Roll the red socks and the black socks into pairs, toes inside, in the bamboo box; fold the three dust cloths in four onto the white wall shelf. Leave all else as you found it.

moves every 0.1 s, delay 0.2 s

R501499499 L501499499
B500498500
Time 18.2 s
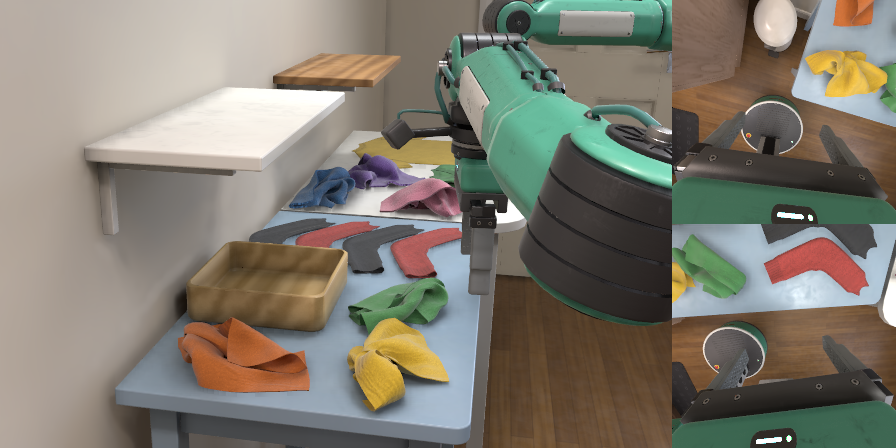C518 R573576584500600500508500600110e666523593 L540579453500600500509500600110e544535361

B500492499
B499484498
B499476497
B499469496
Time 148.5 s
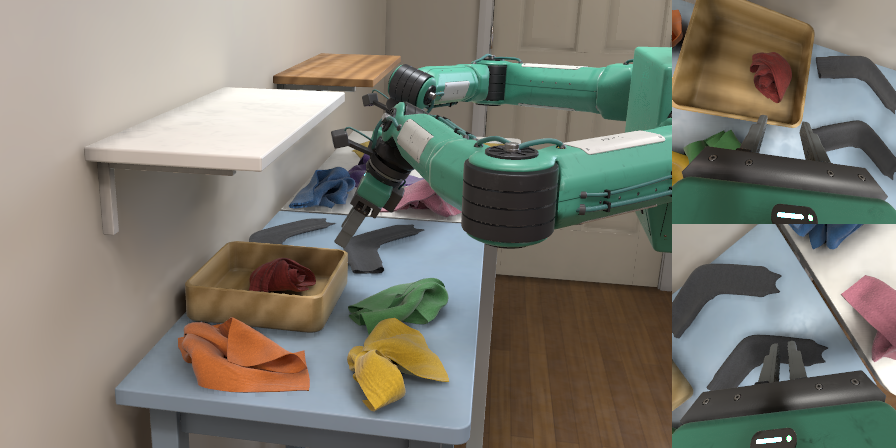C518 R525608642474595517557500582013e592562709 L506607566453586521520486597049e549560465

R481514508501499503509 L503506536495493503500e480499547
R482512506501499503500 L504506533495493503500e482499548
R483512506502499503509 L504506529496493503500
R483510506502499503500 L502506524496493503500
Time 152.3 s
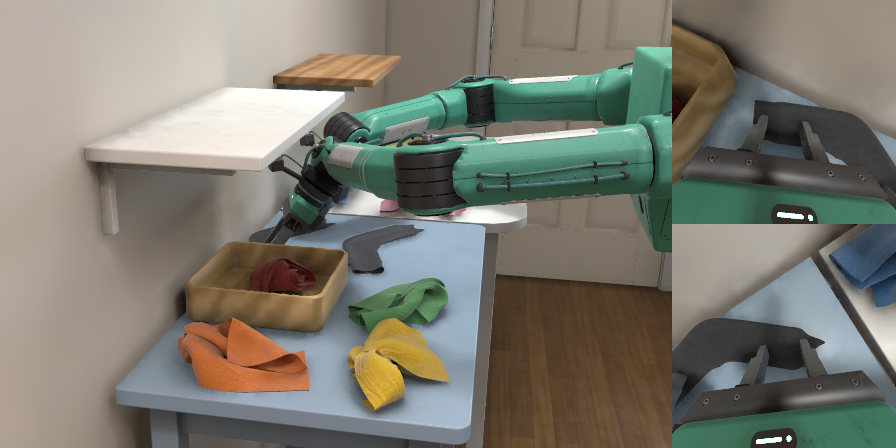C518 R491631652467592521554500584038e583571697 L471629607441581496493500600038e537570524

R503503498500500500490 L502502498500499499490
R503502499499500500490 L502502499500499499490
R503502499499500500490 L503502499500500500491
R502502500500500499491 L503502499500500500491
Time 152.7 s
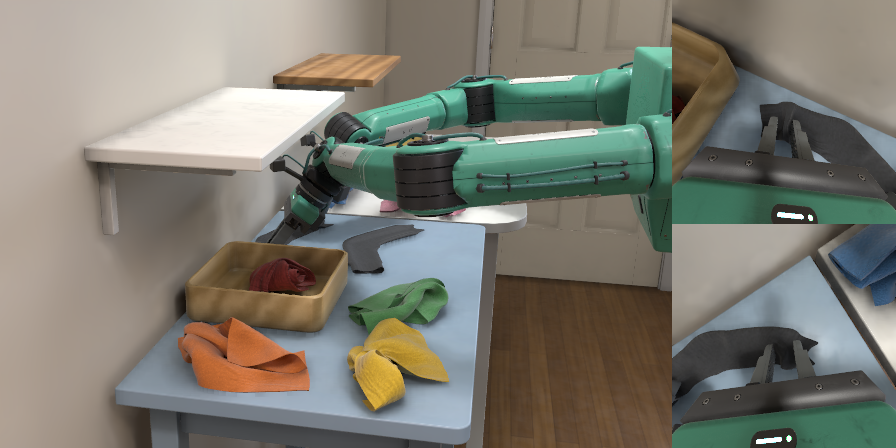C518 R491631652467592521554500584018e583571697 L471629607441581496493500600018e537570523

R502502500500500499493 L502502498500500499495
L501502499500500499495
hold
hold
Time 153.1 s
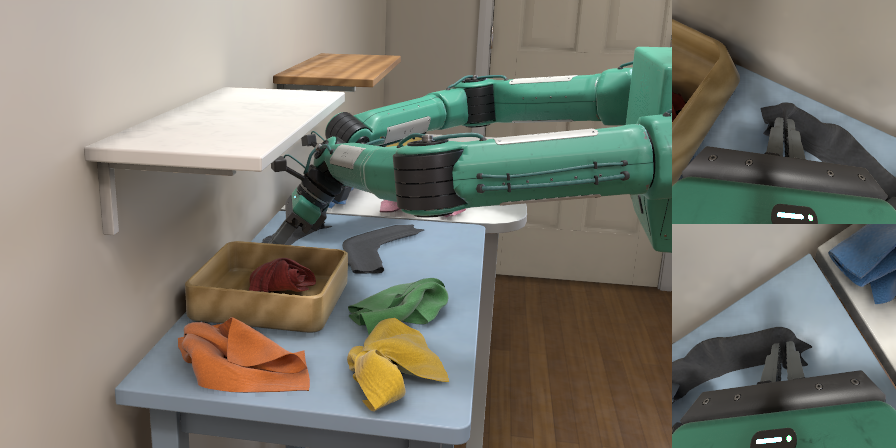C518 R492631651467592521554500584004e583571697 L471629607441581496493500600004e537570523

L501502498
L501502498500500500490
hold
hold
R505496500 L505496499
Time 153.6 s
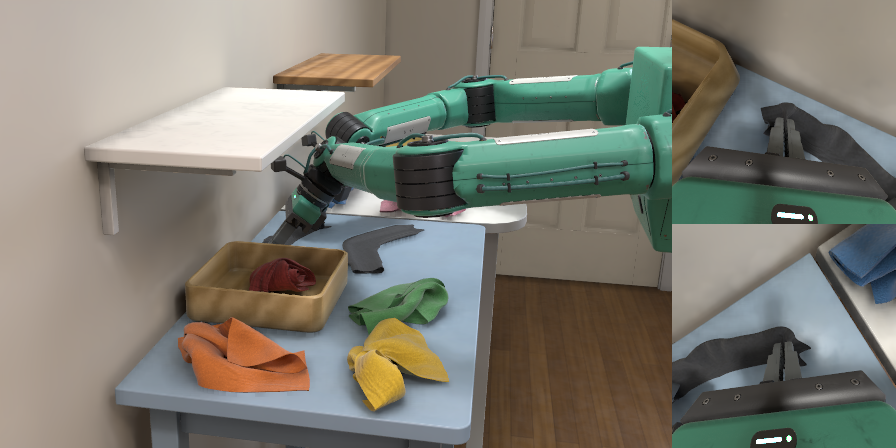C518 R492631651467592521554500584004e583571697 L472629607441581496493499600003e537570523

R509490499 L510490499
R514486498 L514485498e499492496
R517484497 L517484498e499490495
R522484496 L521484496
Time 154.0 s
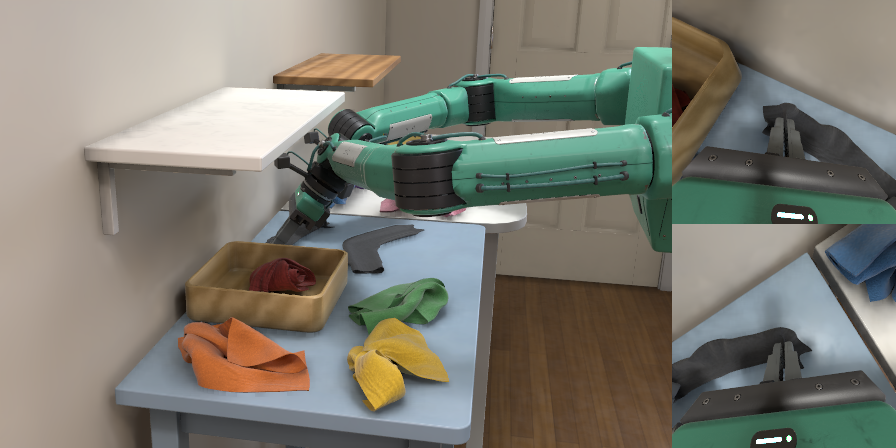C518 R495628651467592521554500584004e585570699 L475626607441581496493500600003e537568521

R526485495 L526486494
R530487494 L530488493
R534489492 L534489491500500499500e499493490
R537493490498503497500 L537492490500500496500
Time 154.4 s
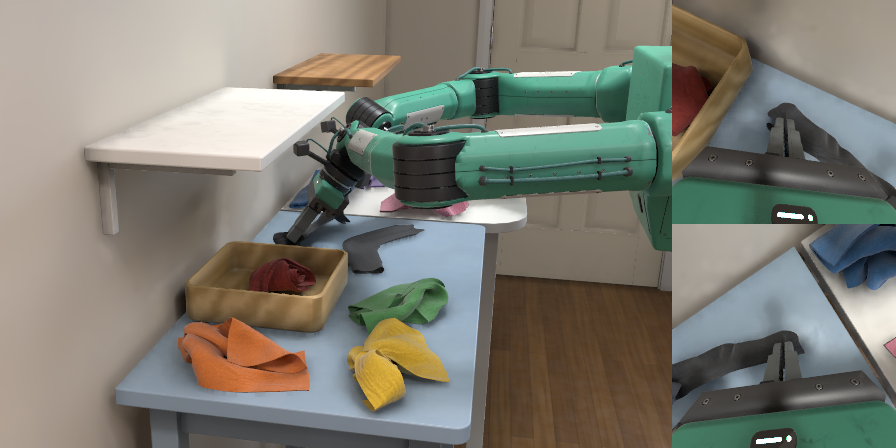C518 R505622649467592521554500584004e589567705 L485621605441581496493500600003e536565516

R539495488495507493500 L539495488500500492500
R540497485494508491500 L541498487500499490500
R540498484494508491500 L541499486500499490500
R536499486494508491500 L537499488501500490500e501502488
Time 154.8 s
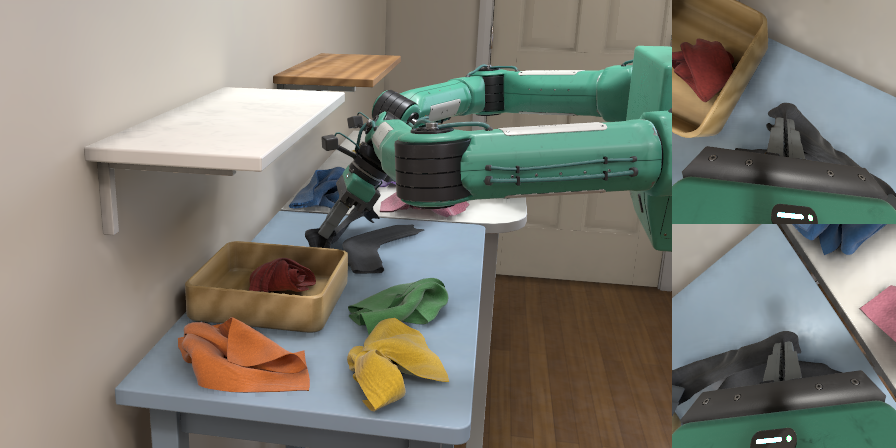C518 R523620644477596517562501579004e592567708 L504618600450587497493500600003e536564510

R529499489494507492500 L530500490501500491500e501502490
R522503493496505495500 L522504493500500494500e501505494
R515508496 L515509495e501507497
R510512498 L508512497500500499500e501508498
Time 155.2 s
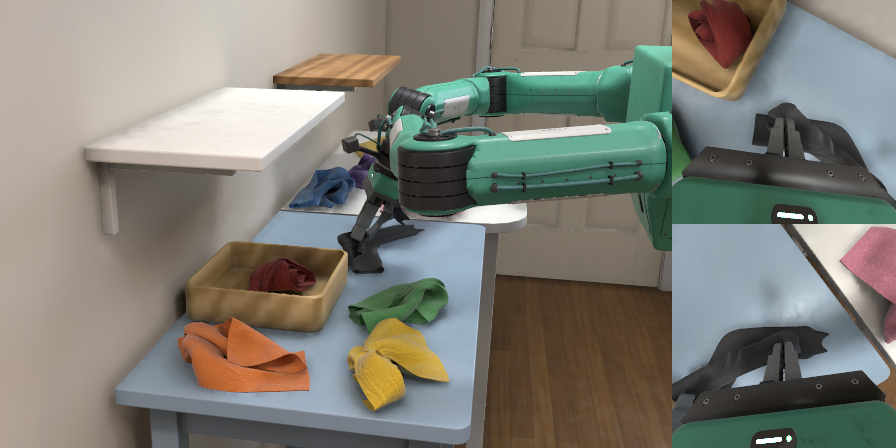C518 R534620640487598512568500573004e594569710 L515619597459591497493500600003e537565506

R507514498 L506514498e501509499
R504512499 L503512499e500506501
R501509498 L501508501
R499508498 L500506503
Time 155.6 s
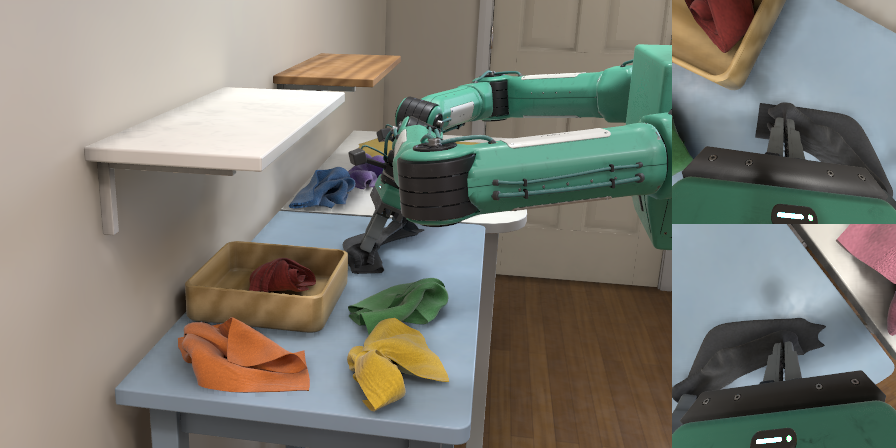C518 R536625639487598512568500573004e595571711 L517624596460591497493500600003e537568505

R498506498 L500505504
R498505498 L500504503
R498503499500500500509 L500502502500500500510
R500501500 L501501500500500500509
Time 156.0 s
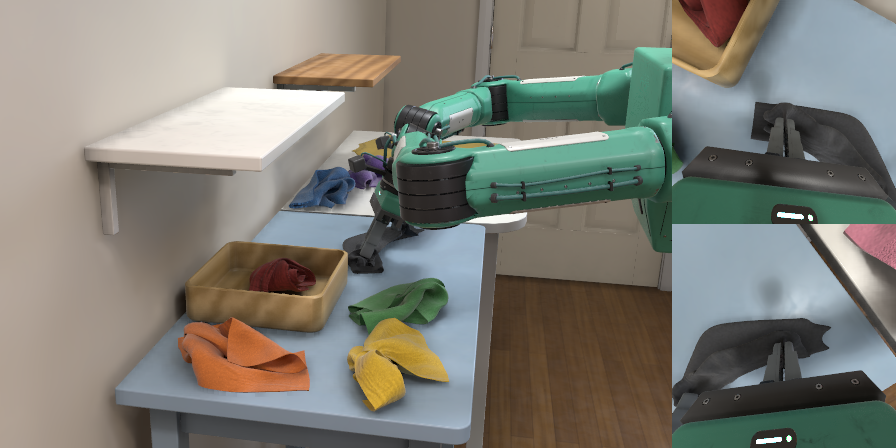C518 R536629639487598512568500573007e595573710 L516627598460591497493500600005e537569507

R502499500500500500512 L501500498500500500511
R503499501 L501499496
R503499502500500500512 L501499495500500500517
R504499502 L501499495
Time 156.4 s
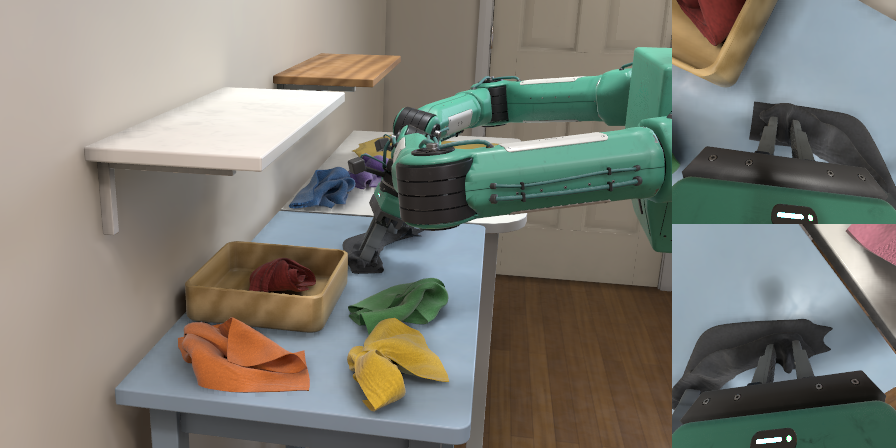C518 R536629639487598512568500573035e595574710 L516627597460591497493500600034e537569506

R504499502500500500513 L501500495500500500513
R503499501 L501499495
R502498501500500500503 L501498496501500501503
R501493500 L501494498
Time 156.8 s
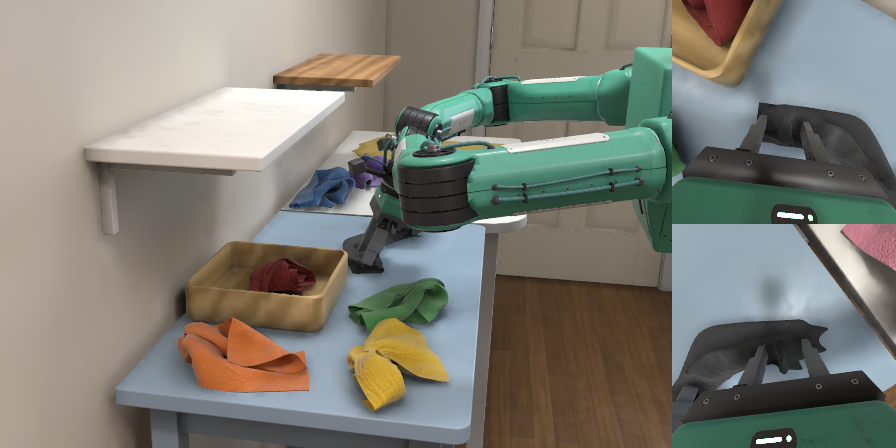C518 R537629640487599512568500573050e596574711 L516627595460592497493500600050e537569505

R501487499500500500503 L501489499500500500503
R501480499 L501481500
R501477499 L501478501
R501484499 L501484500
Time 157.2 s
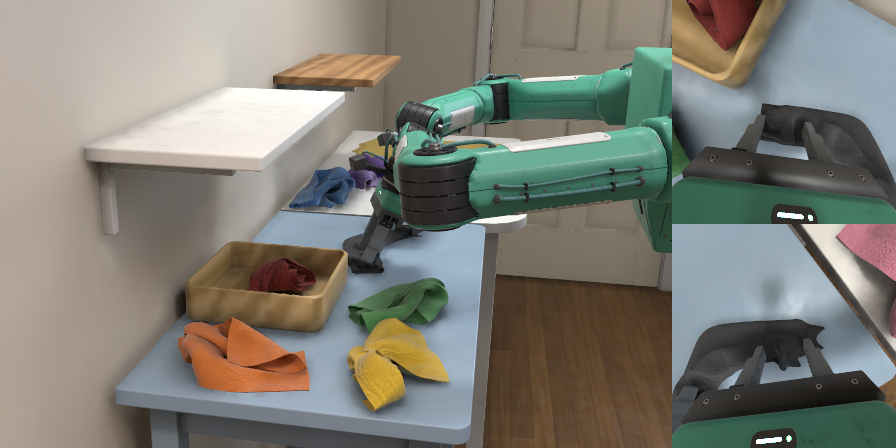C518 R537623640487599511568500573056e596571711 L516622595459591497493500600056e537568504

hold
R500499499
R500499500
R501498500500499500508 L501499499500501500503
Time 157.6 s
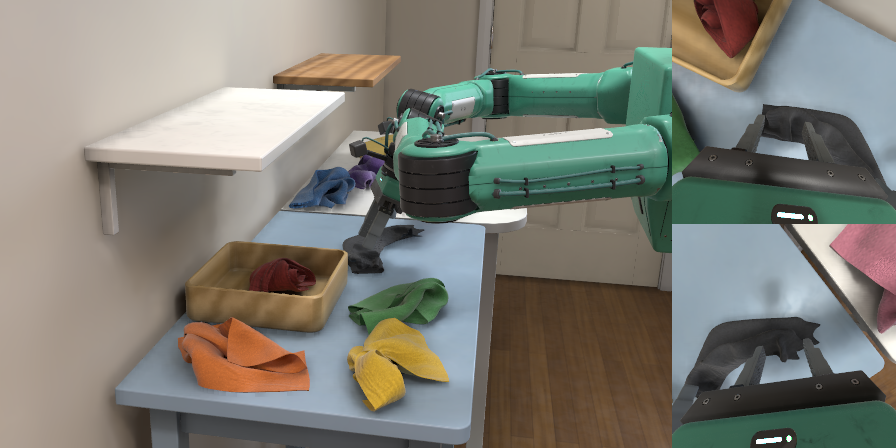C518 R537621640488599512568500573056e596570711 L516619595459591497493500600056e537566504

R500495499499495502500 L502497498500506499500
R499491498497490503500 L504496496499512498503e501494489
R499489498496488504500 L505495495499515498500
R500489499496487504500 L504495495499516498500
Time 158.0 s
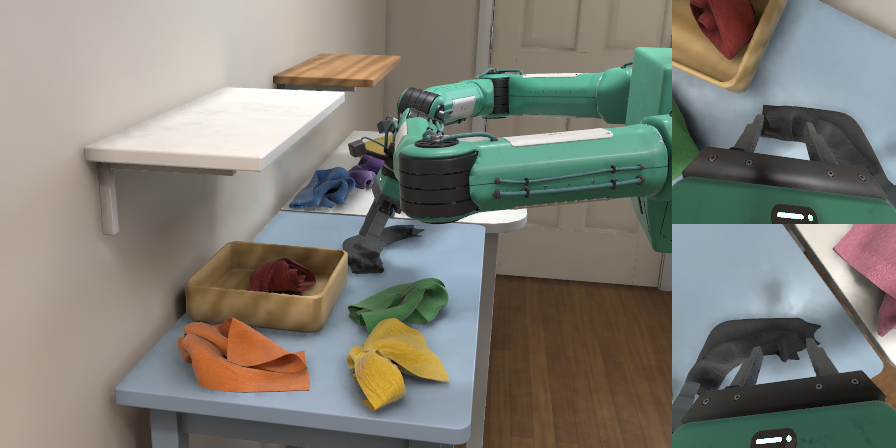C518 R537619640485598509563503578064e597569713 L517619594461592500502501600062e537565502

R500489498496488504500 L503496495499515497500
R499488498496488504500 L503496495499515497505
R500487497496488505500 L503497496499516497500
R501487498497488505500 L503498496499516497503
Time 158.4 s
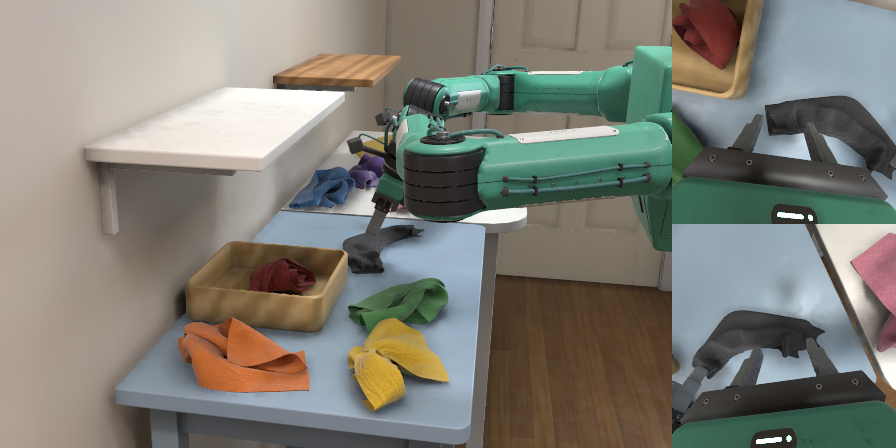C518 R536614639479598499547511587064e601568716 L518617593465593507524502597067e538563496

R501487497497488505500 L503498497499515497500
R501487497497488506500 L503498497499515497503
R502487497497488506500 L502498497500515498500
R502486497497488506500 L502499498500515498503e502499492
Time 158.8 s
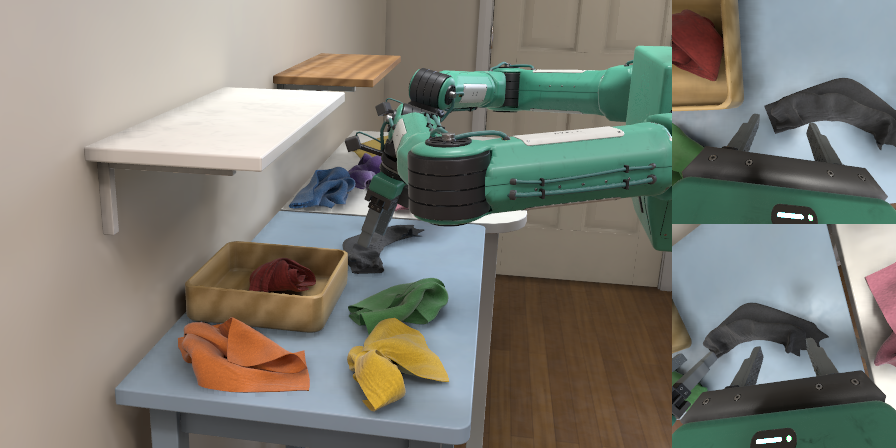C518 R536609638472596490530518594064e605567719 L519617591472595513546502589073e539563492

R502486497497488506500 L503499499499516497500
R502486497497488507500 L502499499499516497500
R502486497497489507500 L501500500498516498500
R502485496498489507500 L501500500498516499503
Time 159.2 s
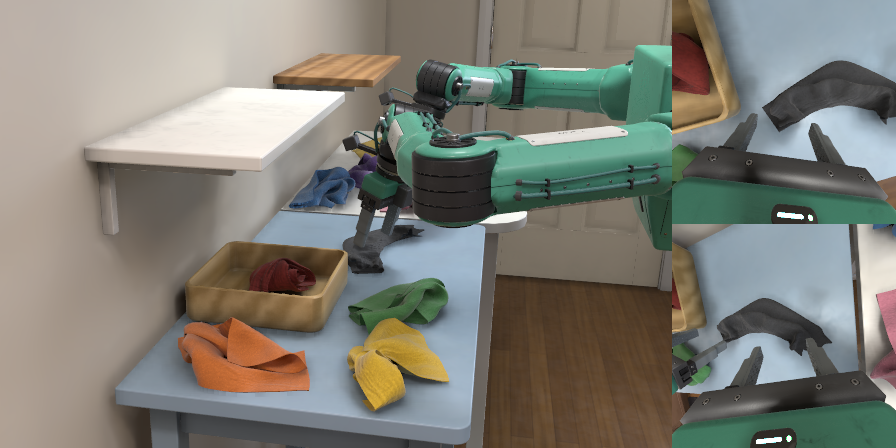C518 R537603637465592479508525596064e610566722 L520617591480596519567500574076e540563489

R503485496498489508500 L500500500498517499500
R503484497498489508500 L499501500498517499500
R504485496498489508500 L498502500498517499500
R504484496498489508500 L498502500498517499504e499498503
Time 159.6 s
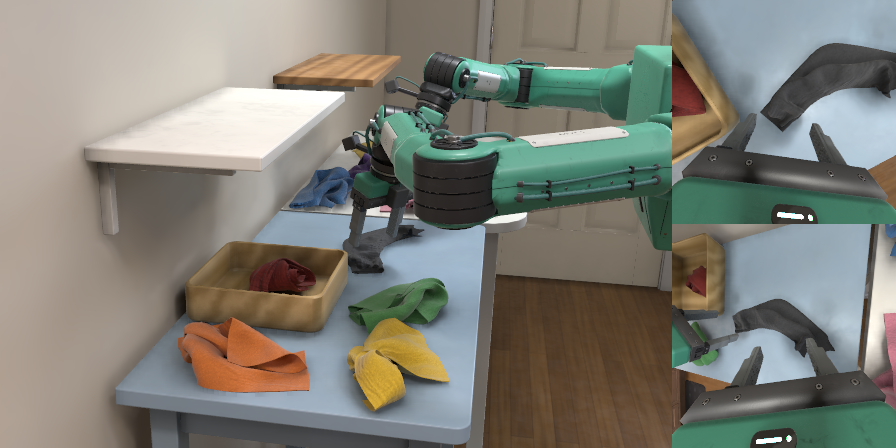C518 R537598636460587471492528596064e615566725 L519617591485597520582501557079e540563488

R504484496498490509500 L498503500498517499500
R504483496498490509500 L498503500498517499500
R505483496498490509500 L498504500498517499500
R505483496499490509500 L498504499498518499503
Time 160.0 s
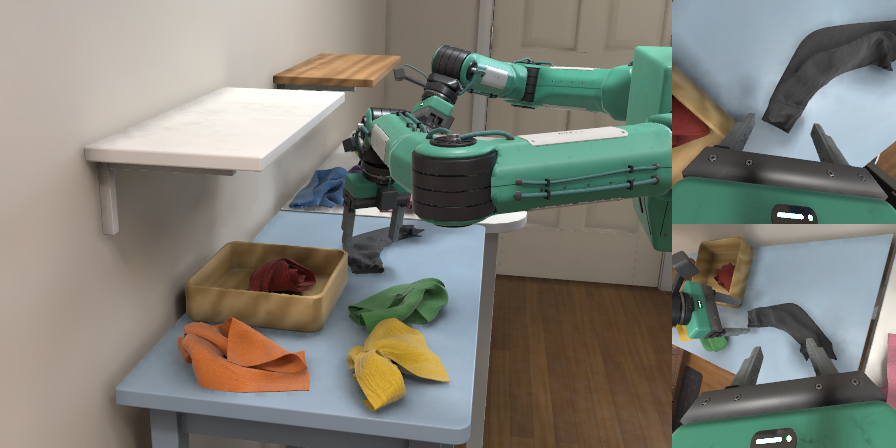C518 R539591635455581462474528592064e619566728 L518619592492598520594501535083e540563489

R505483496499491510500 L499504499498517499500
R505482496499491510500 L500504499498516499500
R505482496499491510500 L500505499498510500500
R506482496499491511500 L501507499
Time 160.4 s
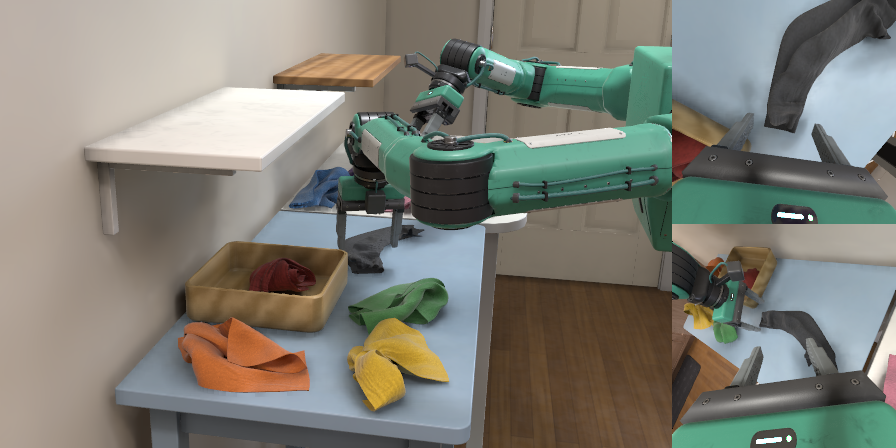C518 R541584633450574454457525587064e624566730 L517621592498598518599500510086e539564491

R507482496499491511500 L501508499
R507481496499492511500 L501509499
R506481496499492511500 L501511499
R506481496499493512500e512497504 L501513499
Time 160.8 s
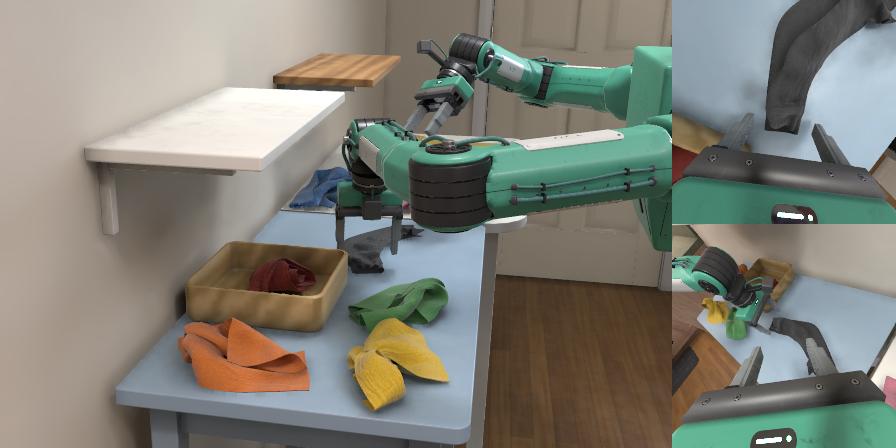C518 R543576632445563446442517579064e629566732 L517625592499599517600500507086e539566492

R507480496499493512500 L501513500
R507482497500493511500 L501512500
R505489498500496507500 L501508499
R502495498 L500502499
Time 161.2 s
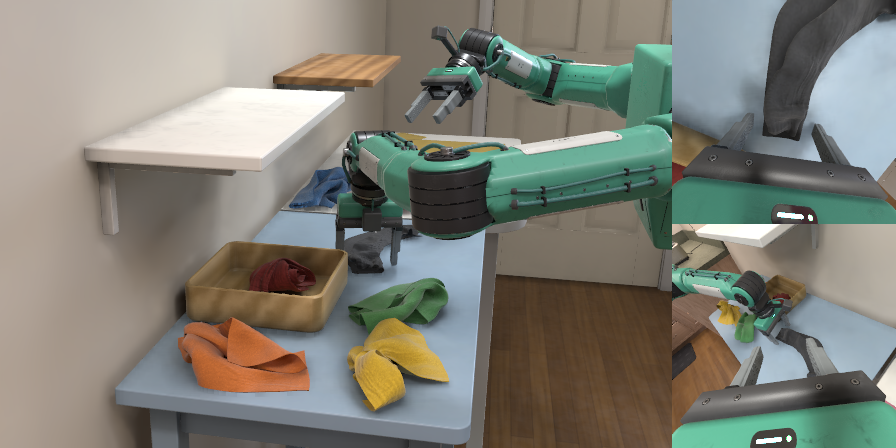C518 R546569631442554439432508573064e634565733 L518631592499599517600500507086e539568492

hold
hold
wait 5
L500499500501500500483
L500499500501500500465
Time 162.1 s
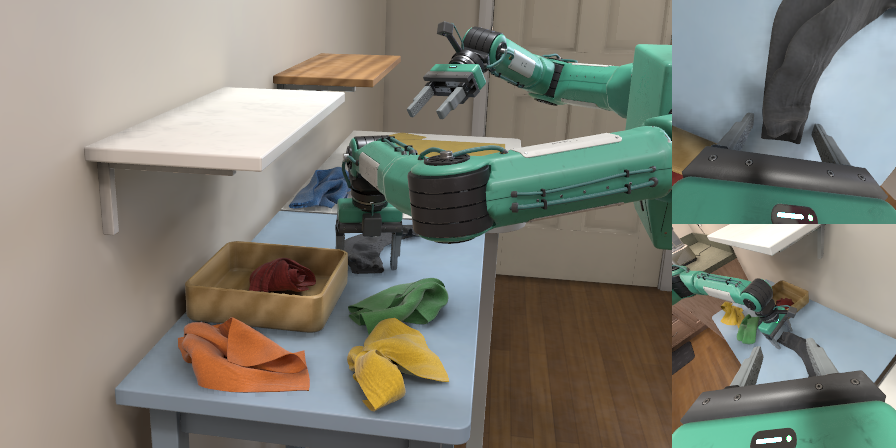C518 R546568631441553439432508573064e635565734 L517631592499599517600500507086e539569492

L500499500500500500500
L501499500500500500471
L500499501
L500499500500500500490
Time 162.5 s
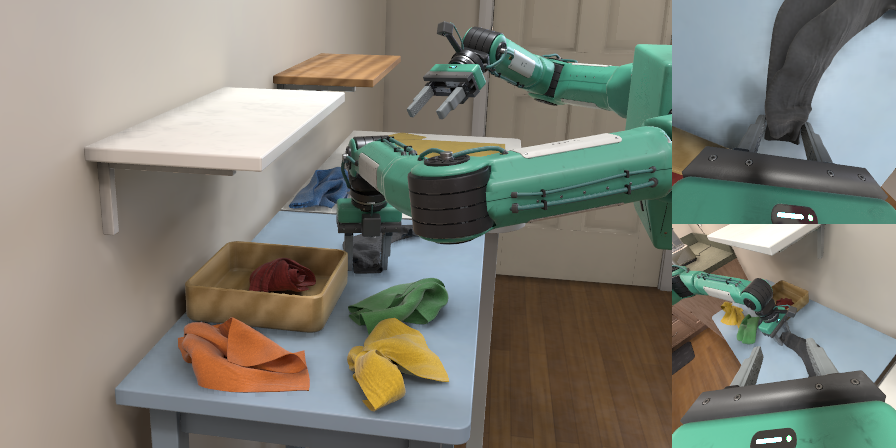C518 R546568631441553439432508573064e635565734 L517631592499598517600500507041e539569492

L500499500500500500490
L500499500500500500490
L500499501500500500490
L500499500500500500493
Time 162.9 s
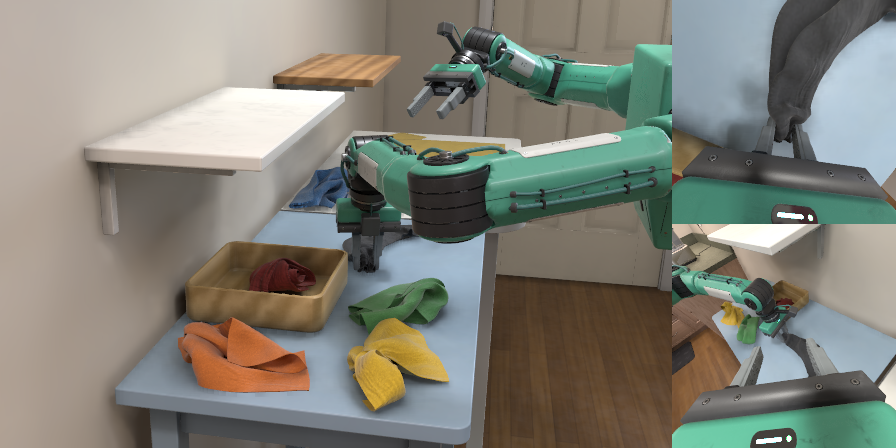C518 R546568631441553439432508573064e635565734 L517631592499598517600500507014e539569493

L500499500500500501493
L501499499500500501493
L501499499
hold
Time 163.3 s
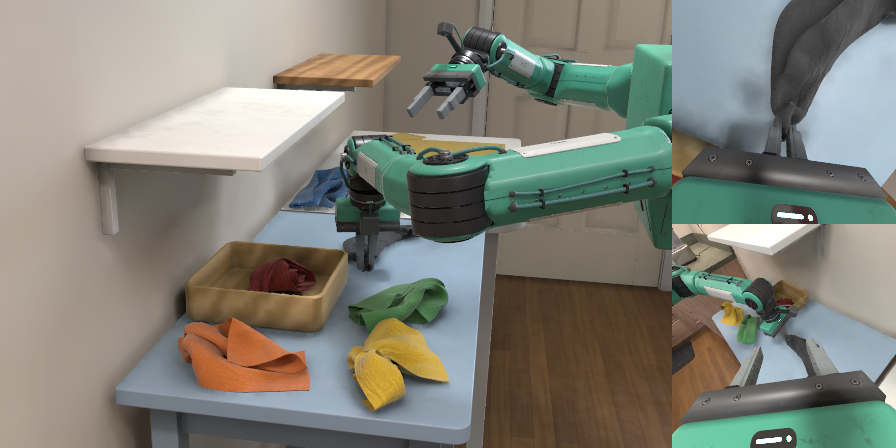C518 R546568631441553439432508573064e635565734 L517631593498599517600500507008e539569493

hold
hold
L509494502503498500500
L516488504505496500500
R501499498 L519483504506496501500e501494492
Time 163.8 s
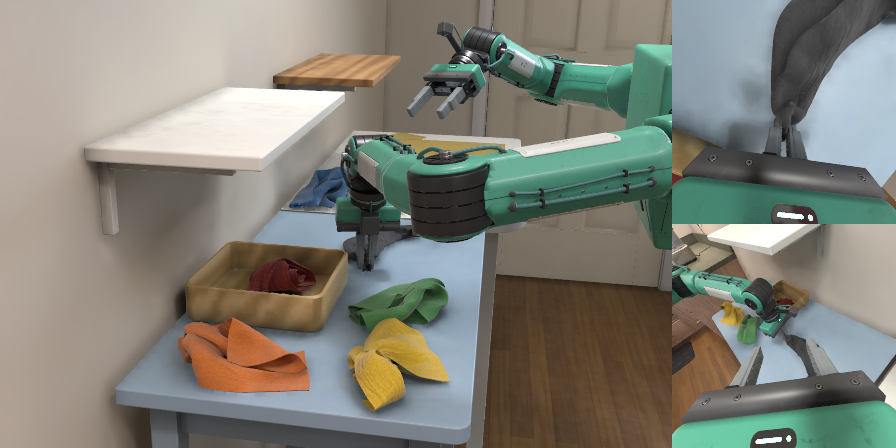C518 R546568631441553439432508573064e635565734 L517630593498598517600500508007e539569493

L519481505507496501500
L519479506507495501500
L518476506506495500500
L518472506506493501500
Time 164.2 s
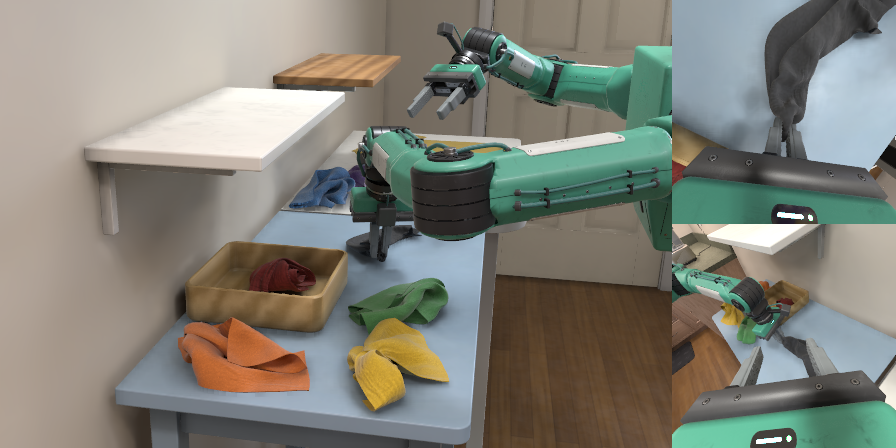C518 R546568631441553439432508573064e634565733 L526622596495596528599501515007e540567488

L518468507507491502500
L518465507506491502500
L517461507506491501500
L514459507506491501500e498480501
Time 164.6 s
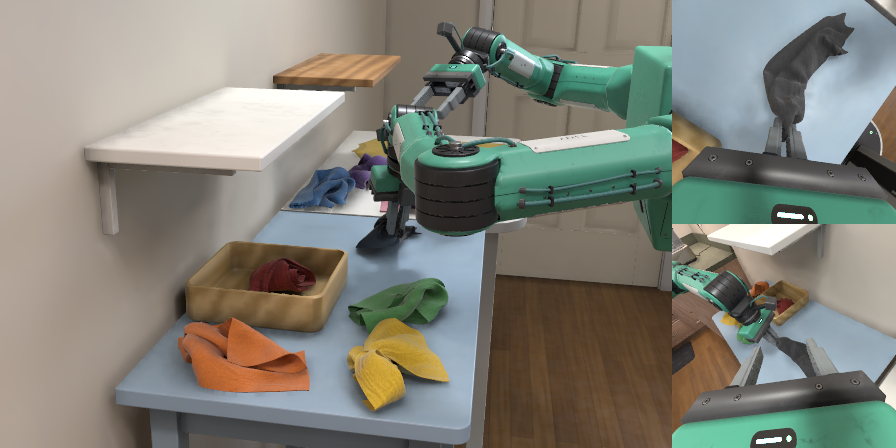C518 R546568631441553439432508573064e634565733 L532611598490593534597501525007e540563487

L512457507506491502500
L510456506505491502500
L508456506504491501500
L506454506503492501500
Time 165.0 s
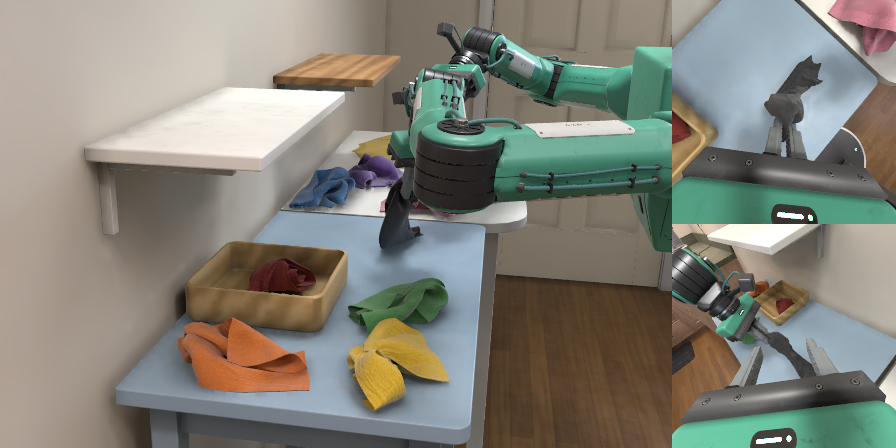C518 R546568631441553439432508573064e634565733 L538594602483590540593501538007e540554488

L506452506503492502500
L505452505504492502500
L504454504504492502500e502473508
L503456503503492502500e503472508
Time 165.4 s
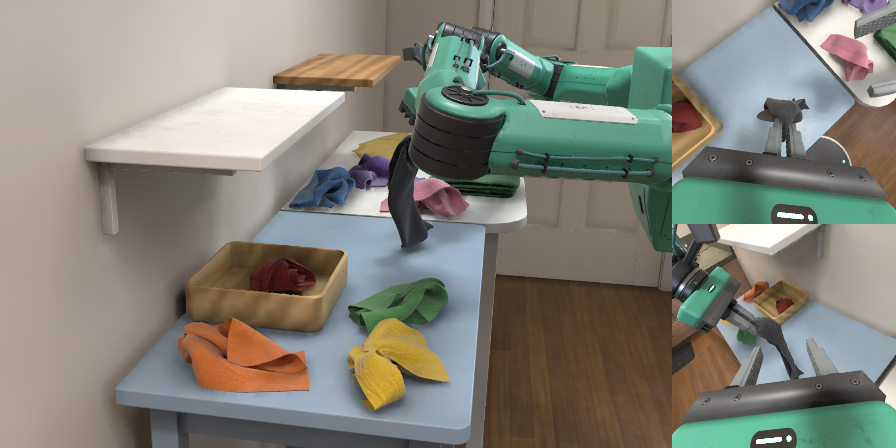C518 R546568631441553439432508573064e634565733 L540575604476588542587501549007e540544492

L502458502503492502500e504473508
L501461501503493502500
L500463500502495502500
L499465500502496501500
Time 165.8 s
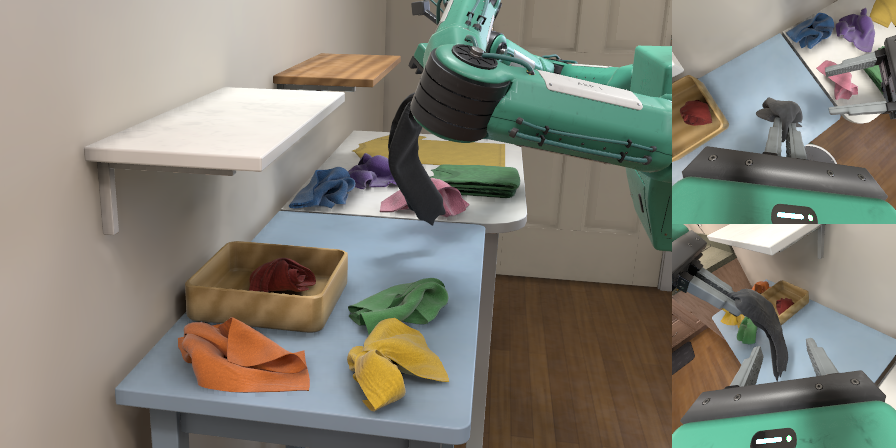C518 R546568631441553439432508573064e634565733 L541554606468584543580500559007e541532495

L499466500502496501500
L500467500502496502500
L500468500502496502500
L499468499502496502500
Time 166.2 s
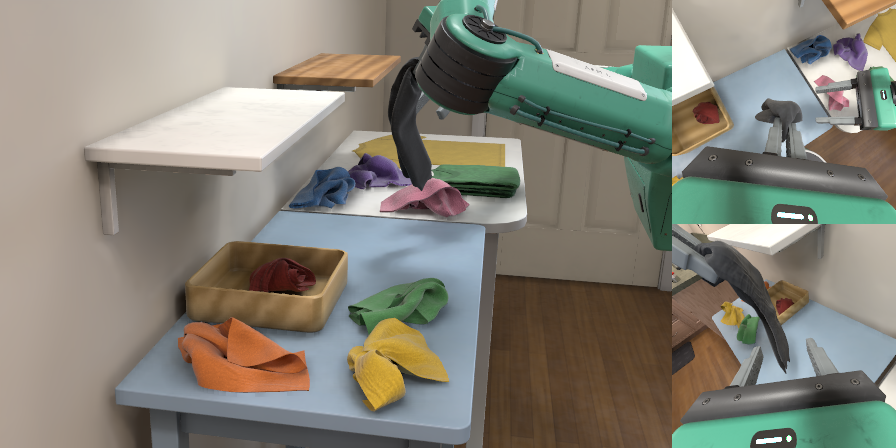C518 R546568631441553439432508573064e634565733 L540542606465583543577500563007e543525497

L498470499502495502500
L498472499502496502500
L498473499502496502500e506485503
L498474499502496502500e507484503
